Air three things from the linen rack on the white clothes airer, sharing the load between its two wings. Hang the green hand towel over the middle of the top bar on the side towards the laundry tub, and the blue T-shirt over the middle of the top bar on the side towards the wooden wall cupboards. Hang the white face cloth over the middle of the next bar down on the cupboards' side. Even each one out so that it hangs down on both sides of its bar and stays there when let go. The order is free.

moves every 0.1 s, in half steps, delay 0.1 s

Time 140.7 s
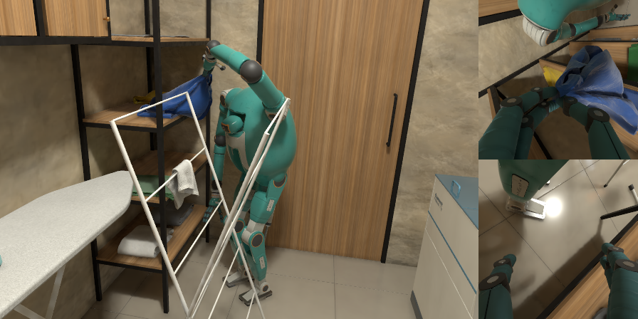C519 R467793810495592462430469436126t500425646i512574647m488574647e475666845 L457553756479557580458568440000t500504644i512490643m488496648e512541652

hold
L500496498502500500500
L500478490510498500500
L505456479518498501500
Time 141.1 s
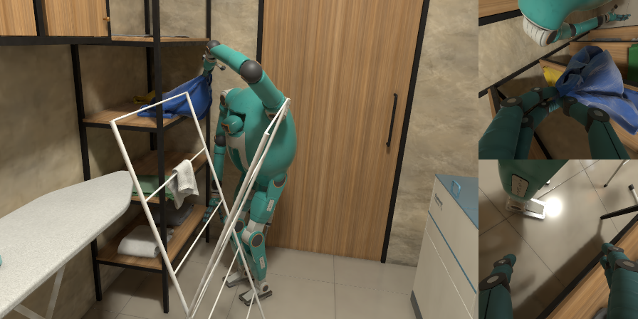C519 R467793810494592462430469436126t500425646i512574647m488574647e475666845 L458553756480556580458569441000t500504644i512490643m488496648e512541652

L507438467527498502500
L508426462531498503500
L508420458535496503500
L511418456537496502500
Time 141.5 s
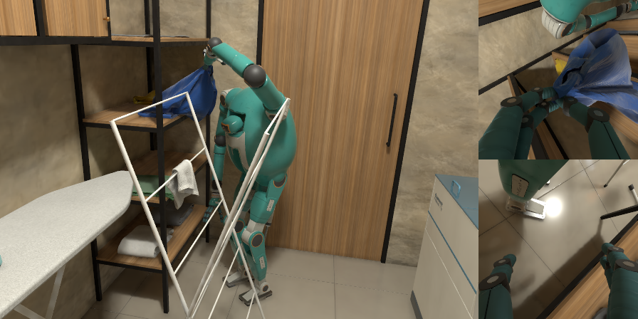C519 R467793810495592462430469436126t500425646i512574647m488574647e475666845 L459540750477541588458578453000t500504644i512490643m488497647e516545646

L511418452537496502500
L510418450537498502500
L508418448537498504500
L506422446537496502500
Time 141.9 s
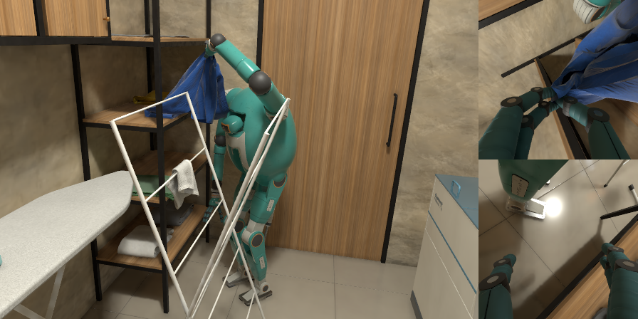C519 R467793810494592462430469436126t500425646i512574647m488574647e475666845 L461522740474516595458587474000t500504644i512490643m488497647e522551640

L501426443537496502500
L495434442537496502500
L479446441536494500500
L462460439536492498500
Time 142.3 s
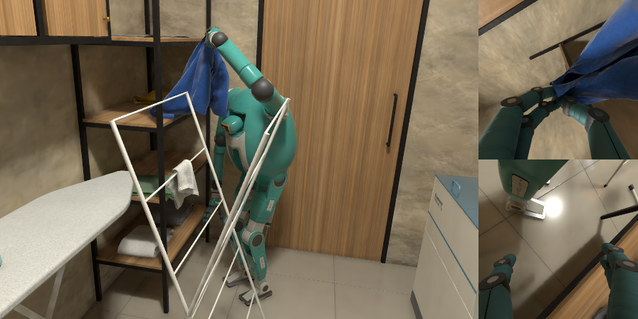C519 R467793810494592462430469436126t500425646i512574647m488574647e475666845 L460504726470486594456590500000t500504644i512490643m488497647e524559636

L448474437534488499500
L439484437534486497500
L435492435534486497500
L433496434534486497500
